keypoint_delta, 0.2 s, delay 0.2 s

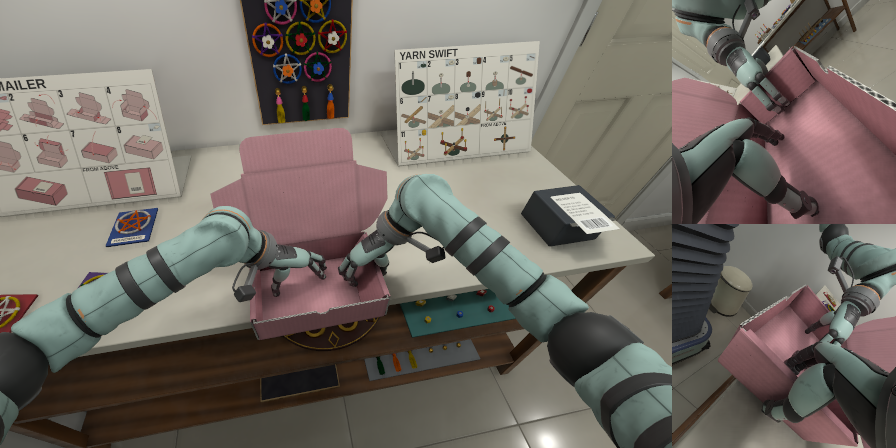R 60 517 354, 8 100 1, -98 8 -18, 37, tips 13 16 104, 18 64 105, 4 67 105. L -72 525 348, 2 100 1, -90 2 -44, 81, tips 13 7 103, 18 -89 104, 4 -91 105. Base. Head 0 35. Camera 1319, 0 72 70, 100 0 0

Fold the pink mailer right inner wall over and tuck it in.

R510499502480503496507499501t501509499i500492499m500495499 L502508500505497502482503489t500499501i500500500m503509502 B500500500
